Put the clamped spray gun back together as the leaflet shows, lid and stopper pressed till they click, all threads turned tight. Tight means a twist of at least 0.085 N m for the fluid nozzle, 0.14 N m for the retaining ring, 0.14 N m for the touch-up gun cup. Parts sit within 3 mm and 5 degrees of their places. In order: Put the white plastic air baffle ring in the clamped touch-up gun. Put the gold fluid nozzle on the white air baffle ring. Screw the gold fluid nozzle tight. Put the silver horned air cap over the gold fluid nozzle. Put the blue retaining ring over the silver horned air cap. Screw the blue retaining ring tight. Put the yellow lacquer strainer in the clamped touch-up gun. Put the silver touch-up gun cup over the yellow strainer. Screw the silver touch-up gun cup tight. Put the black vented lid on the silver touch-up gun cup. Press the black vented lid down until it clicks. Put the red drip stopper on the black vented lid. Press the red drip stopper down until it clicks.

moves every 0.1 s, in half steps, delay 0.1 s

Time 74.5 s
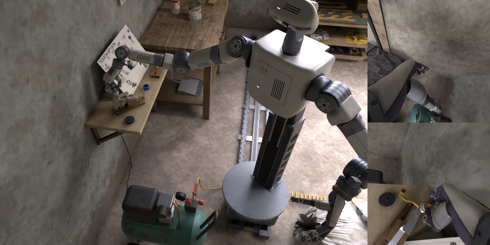C548 R396766554500600500424500435003t517534606i518560607m507544567r490541559l479540554e492729563 L582716343412547510485454587096t515512623i521394624m504394625r487393622l472396602e678735391

R502502501500534500500t503518490i504482489r500501498
R502502501500552500500t502519489m500501498
R502502501500566500500t502519489i503481488m500501498r499501498l500501499
R502502501500572500500
R502502501500572500500r500501499
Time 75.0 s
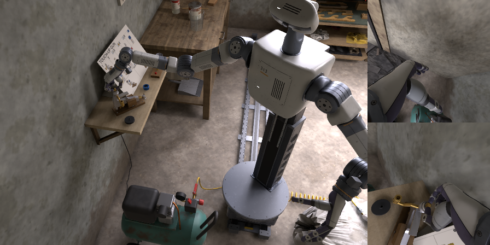C548 R396766554500600500405500467003t518534606i518560608m507545563r490542557l479541552e497736564 L583716343412547510485454587096t515512623i521394624m504394625r487393622l472396602e678735391

R502502501500572500500
R503502500500568500500
R500502500500554500500
R500502500501538498500
R500502500501520498500
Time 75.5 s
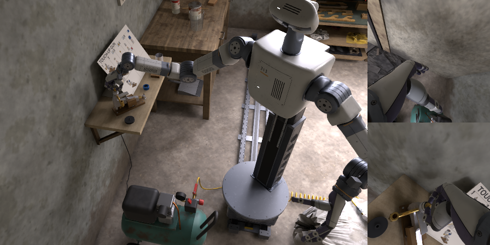C548 R397766555499600500402499520003t519534606i519560608m507545563r490543556l478541551e500742559 L583716343412547510485454587096t515512623i521394624m504394625r487393622l472396602e678735391

Rt501518489i503482488l500501499
Rt501517490i503483489
Rt501519489i504481488
R498502499500500500500
R500502500500514500500
R500502500500534500500
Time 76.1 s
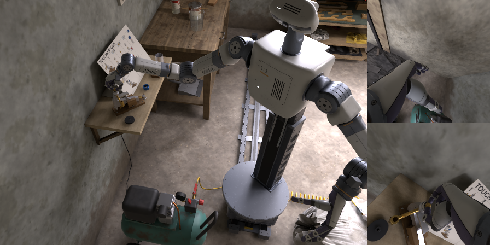C548 R397766555500600500403500525003t519534606i518559608m507545563r490543556l478542551e499742558 L583716343412547510485454587096t515512623i521394624m504394625r487393622l472396602e678735391

R500502500500548500500
R500502500500552500500
R500502500500538500500
hold
hold
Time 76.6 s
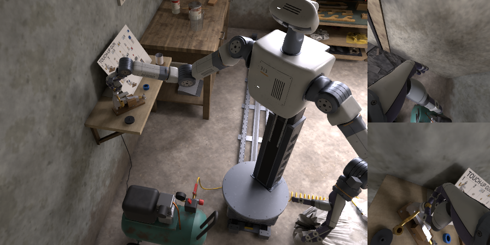C548 R397766554499600500417499555003t518534607i518559608m507545563r490543556l478542551e497742552 L583716343412547510485454587096t515512623i521394624m504394625r487393622l472396602e678735391

hold
R499502502500520497500
R500502500500538497500
R500502500500552500500
R500502500500548500500
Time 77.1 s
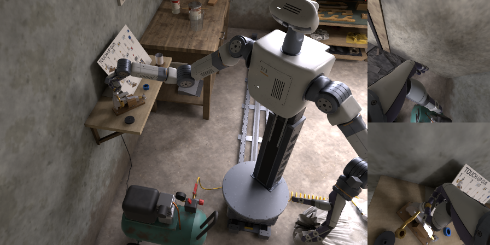C548 R397766554500600500425500566003t518534607i518559608m507545563r490543556l478542551e495741549 L583716343412547510485454587096t515512623i521394624m504394625r487393622l472396602e678735391

R502502501500534500500
R500502503
hold
hold
R500502503500520500500
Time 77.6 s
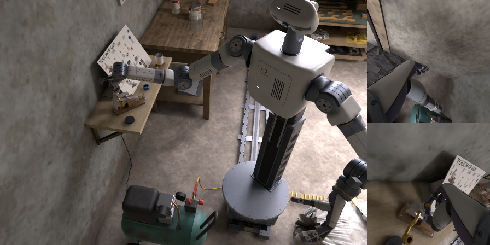C548 R397766554500600500442499581003t517534607i518559608m507545563r490543556l478542551e492738544 L582716343412547510485454587096t515512623i521394624m504394625r487393622l472396602e678735391

R500502503500538500500
R502502501500550500500
R502502501500550500500
R502502501498534499500
hold
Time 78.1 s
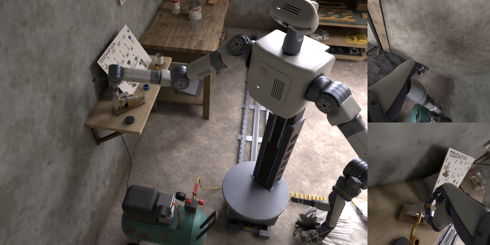C548 R397766554499600501467499594003t515534607i518559608m507545563r490543556l478542551e488733538 L582717343412547510485454587096t515512623i521394624m504394625r487393622l472396602e678735391

hold
hold
hold
R500500500
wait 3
Rt503512494i502488493
Rt500502499i500498499
Rt500498500i500502500
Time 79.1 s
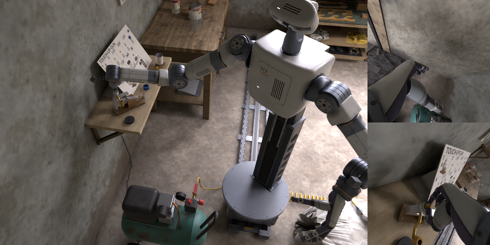C548 R397766554500600500473500596003t515534607i518559608m507545563r490543556l478542551e487731537 L582716343412547510485454587096t515512623i521394624m504394625r487393622l472396602e678735391

Rt500496500i500504500
Rt500494500i499507500m500499502r500499501l500499501
Rt502494500m500499505r500498504l501497503
Rt502498500m500498507r500499504l501498505
Ri500501500m500499507r500499507l500499503
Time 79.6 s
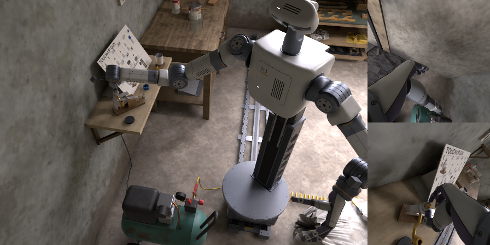C548 R397766554500600500473500596012t515528607i517565608m507544565r490542557l478541552e487731537 L582716343412547510485454587096t515512623i521394624m504394625r487393622l472396602e678735391

R499498502500492500500i500499500m500500506l500501504
R500496503500472500500t501501500m500501504r500499505l500499504
R499494504500446500500
R499498504500414500500l500499503
R498498503500394500500m500500501
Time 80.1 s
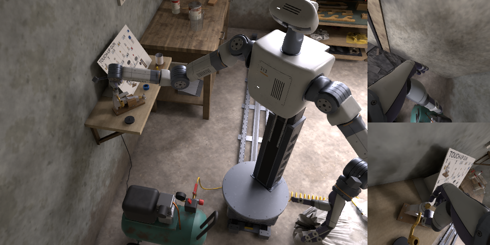C548 R397765554500600500457500590012t517528607i517566608m507544573r490540565l478539558e490735540 L582716343412547510485454587096t515512623i521394624m504394625r487393622l472396602e678735391

R499500502500384500500
R497498500500382500500t500501499i500498499
R497500500500382500500t500507497i501493497m500500499r500500499l501500499
R497500500499390502500t500502499i500498499m499500500r499500500l501500500
R497504500497410500500t501509497i502492497m500500498r500500498l501500498
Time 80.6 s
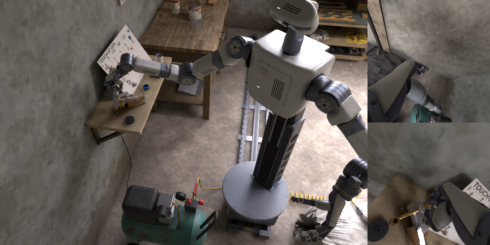C548 R397765554501600501402501519009t517530606i518563607m507544574r490540566l478539560e499742557 L582716343412547510485454587096t515512623i521394624m504394625r487393622l472396602e678735391

R497506500497436500500t500498501i500500501m500500501r500500501l500500501
R498506499497468500500t501506498i501493498m500500499r500500499l500500499
R500506500t501512495i502488494m500500497r500500497l500500497
Rt502516492i503485491r500500497l501500497
Ri503485491m500500497r500500497
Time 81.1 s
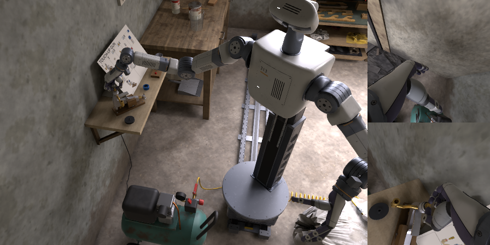C548 R396765555500600500404500473002t518534605i518560607m506544572r490540564l479539558e498738563 L582716343412547510485454587096t515512623i521394624m504394625r487393622l472396602e678735391

Rt502517491i504482490m500500497r500500497l501501498
Rm500500497l500500498
Rt502517490m500500497r500500497l500500498
Ri504482489m500500497r500501497l500500498
R500508500
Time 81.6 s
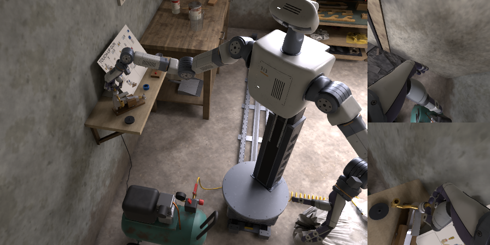C548 R396765554499600500404499473002t518535606i518560608m506544567r490540560l479539554e498738563 L583716343412547510485454587096t515512623i521394624m504394625r487393622l472396602e678735391

R500508500501508498500i504482488m500500497l500501498
R500508500501518498500
R500508500501534498500m500501498r499501499
R500508500500544500500
R500508500500552500500l500501499
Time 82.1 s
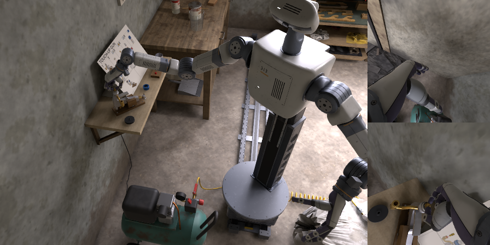C548 R396765555499600500401500483002t518535606i518560608m506544563r490541557l479540552e499739562 L583716343412547510485454587096t515512623i521394624m504394625r487393622l472396602e678735391

R500508500498554499500r500501499
R500508500500548497500
R500508500501536498500
R500508500501522498500
hold
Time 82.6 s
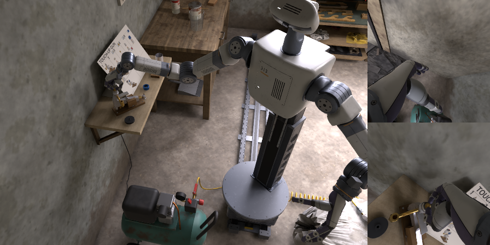C548 R397765554500600500402500520003t516535606i518560608m506545563r490542556l478541551e499742558 L583716343412547510485454587096t515512623i521394624m504394625r487393622l472396602e678735391

hold
R500508503500522500500
R500508503500542500500
R502508501501554498500
R502508501501552498500
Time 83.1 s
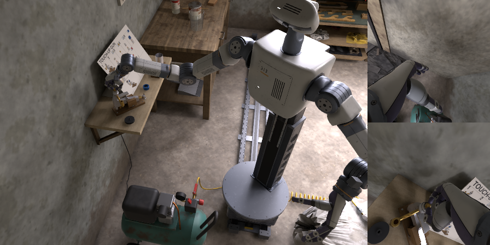C548 R397765554499600500406499535003t516534606i519560608m506545563r490542556l478541551e498742555 L583716343412547510485454587096t515512623i521394624m504394625r487393622l472396602e678735391

R500508503501536498500
hold
hold
hold
R500508503500522500500
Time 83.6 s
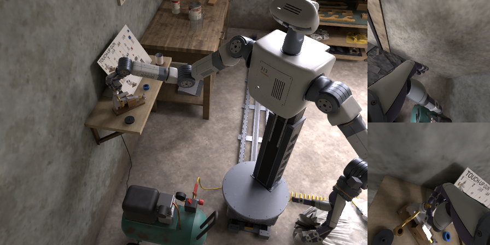C548 R397765554500600500417500556003t514534606i519560608m506545563r490542556l478541551e496742550 L583716343412547510485454587096t515512623i521394624m504394625r487393622l472396602e678735391

R500508503500540500500
R502508501500554500500
R500508500501552498500t507518490r500501499
R500508500501536498500
hold
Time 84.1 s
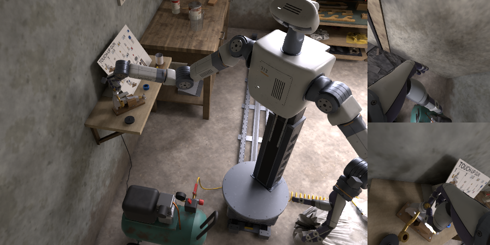C548 R398765554500600500436500577002t514534605i519559607m506545563r490542556l478541551e493739545 L583716343412547510485454587096t515512623i521394624m504394625r487393622l472396602e678735391

hold
hold
R497508500500520500500t508518490i503484490
R498508499500540500500
R497508498500554500500
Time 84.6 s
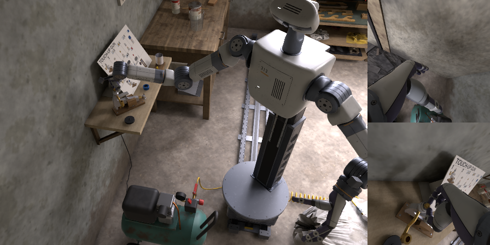C548 R398765555500600500444500583002t514534605i519558607m506545563r490543556l478541551e492738543 L583716343412547510485454587096t515512623i521394624m504394625r487393622l472396602e678735391

R497508498500552500500
R497508498501536498500
Rt510519489
hold
R496508499500502500500
